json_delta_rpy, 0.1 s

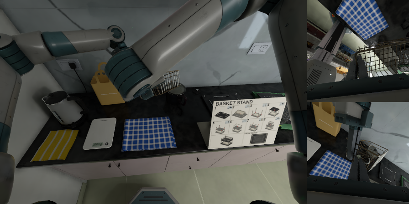R 498 23 1231, 70 -8 -71, 29 -87 39, 3. L 525 46 1188, -49 -44 -75, 82 -52 -23, 5. Base. Head 0 46. Camera 137 1 1531, 69 0 -72, 0 -100 0

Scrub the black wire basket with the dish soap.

{"right": {"position": {"x": 2.7, "y": 6.5, "z": -4.6}, "grip": 0.00}, "left": {"position": {"x": -0.1, "y": -0.4, "z": 0.0}, "grip": 0.00}}
